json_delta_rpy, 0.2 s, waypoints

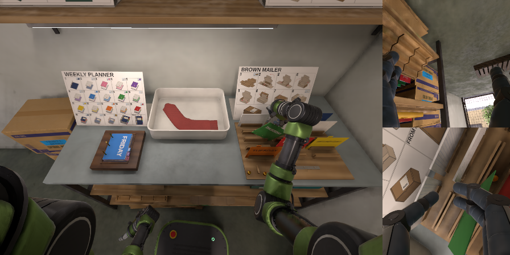R 638 -350 949, 40 -25 -88, -78 -60 -18, 20, tips 0 -19 145, 12 18 147, -12 17 146. L 159 365 460, 9 49 -87, -89 44 16, 126, tips 0 75 145, 12 -74 147, -12 -74 147. Base. Head 6 53. Camera 106 8 1522, 60 6 -80, 10 -100 0

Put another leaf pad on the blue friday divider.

{"right": {"position": {"x": 9.7, "y": -55.9, "z": 3.2}, "rotation": {"roll": 7.3, "pitch": 9.8, "yaw": -10.9}, "grip": 0.17, "index": {"index_x": 0.0, "index_y": 0.2, "index_z": -0.3}, "middle": {"middle_x": 0.0, "middle_y": 1.5, "middle_z": 0.5}}, "left": {"position": {"x": 0.0, "y": -0.2, "z": 0.2}}, "base": {"forward": 0.1, "left": 0.1, "turn_left": 0.0}, "head": {"pan": -0.1, "tilt": 0.0}}
